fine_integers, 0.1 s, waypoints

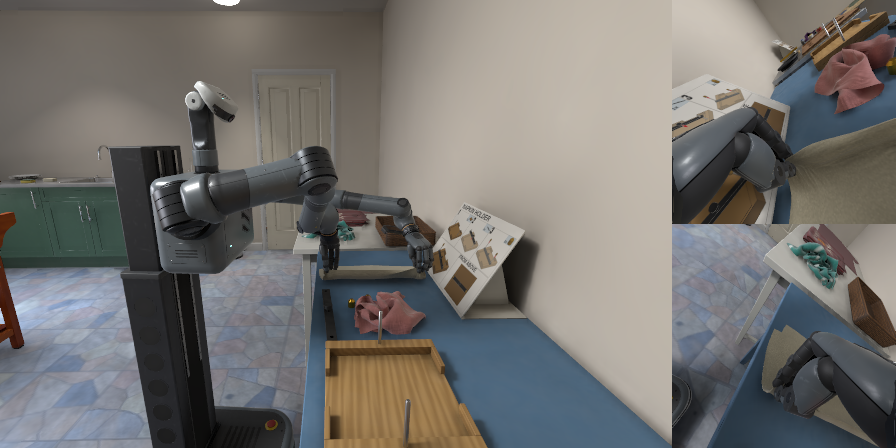R 357 222 53, 2 -19 -98, 8 98 -18, 0, tips 15 35 121, 23 46 123, 6 46 124, -13 47 121. L 692 237 52, 13 -25 -96, -37 88 -28, 0, tips 17 -34 123, 24 -48 124, 6 -46 124, -13 -47 121. Base. Camera 460 -875 502, -6 97 -25, 100 6 0
35702,22240,5318,1221,31033,-2890,0,1548,3493,12133,2336,4562,12308,560,4611,12368,-1259,4726,12052,69220,23688,5173,-6087,29762,-4234,0,1707,-3367,12281,2356,-4804,12413,560,-4559,12361,-1257,-4717,12128,0,0,0

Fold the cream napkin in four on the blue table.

35802,19173,2972,1207,30799,-4592,0,2000,5953,11071,2229,2973,11447,560,3876,11922,-1310,4705,12045,69390,20799,2902,-6189,29914,-4737,0,2095,-6343,10976,2253,-3065,11561,560,-3822,11916,-1274,-4710,12129,-3,0,-5
